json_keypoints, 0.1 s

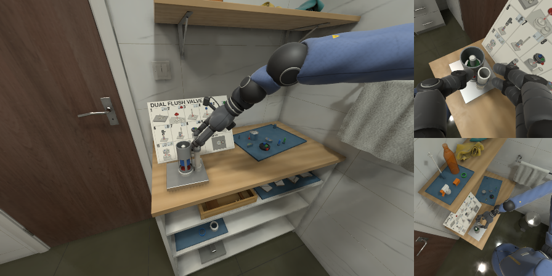R 575 181 180, 4 67 -75, 100 -2 4, 35, tips 0 -29 176, 15 28 178, -15 28 178. Base. Head 16 31. Camera 142 21 460, 83 24 -51, 27 -96 0
{"arm": {"points": [570.1, 101.3, 269.7, 547.7, 181.7, 179.2, 602.4, 180.7, 181.4], "thumb": [0.0, -29.3, 176.4], "index": [15.2, 28.1, 178.3], "middle": [-15.2, 27.9, 177.9]}, "base": [0.0, 0.0, 0.000], "head": [0.275, 0.535]}

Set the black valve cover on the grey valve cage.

{"arm": {"points": [568.9, 101.2, 299.8, 532.4, 183.0, 208.8, 619.4, 179.1, 212.1], "thumb": [0.0, -46.3, 176.4], "index": [15.2, 45.1, 178.3], "middle": [-15.2, 44.9, 177.9]}, "base": [0.1, -0.1, 0.000]}
